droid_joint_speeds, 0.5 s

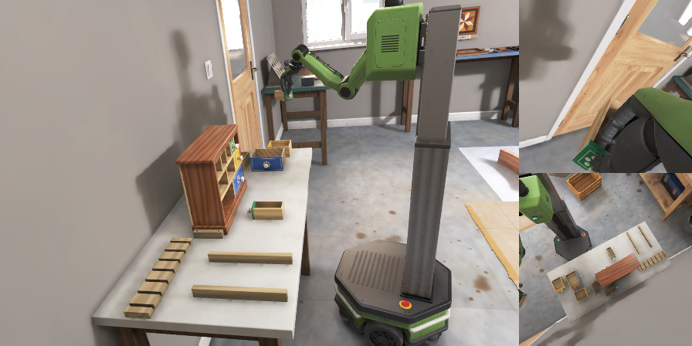R joints 31 18 101 -100 30, 591 -308 261, 1 3 -100, 83 -56 -1, 2, tips 16 38 124, 23 55 126, 6 55 125, -10 40 59. Torso joints 785. Base. Camera -111 1383 663, 44 -79 -42, -90 -43 -11

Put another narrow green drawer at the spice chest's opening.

[0.00, 0.00, 0.00, 0.00, 0.00, 1.00, 0.000, 0.000, 0.000, 0.000, 0.000, 0.000, 0.000, 0.000, 0.000, 0.000, 0.000, 0.000, 0.000, -0.066, -0.003, 0.209]
